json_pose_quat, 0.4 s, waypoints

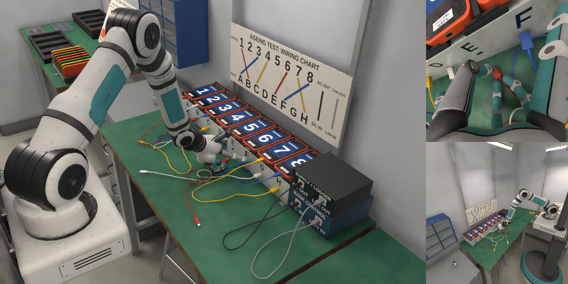R 638 287 25, 67 10 -73, -71 -18 -68, 24, tips 0 -20 146, 112 -36 130, 12 16 146, -12 16 146, -112 -36 130. Base. Camera 34 -646 861, 43 71 -57, 85 -52 -1
{"arm": {"position": [0.638, 0.287, 0.025], "rotation": [0.269, -0.728, 0.579, -0.249], "gripper": 0.024, "thumb": [0.000, -0.020, 0.146], "index": [0.112, -0.036, 0.130], "middle": [0.012, 0.016, 0.146], "ring": [-0.012, 0.016, 0.146], "little": [-0.112, -0.036, 0.130]}, "base": [0.000, 0.000, 0.000]}

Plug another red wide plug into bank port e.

{"arm": {"position": [0.638, 0.287, 0.019], "rotation": [0.270, -0.728, 0.579, -0.250], "gripper": 0.014, "thumb": [0.000, -0.015, 0.144], "index": [0.106, -0.034, 0.136], "middle": [0.009, 0.012, 0.144], "ring": [-0.009, 0.013, 0.144], "little": [-0.107, -0.035, 0.134]}}
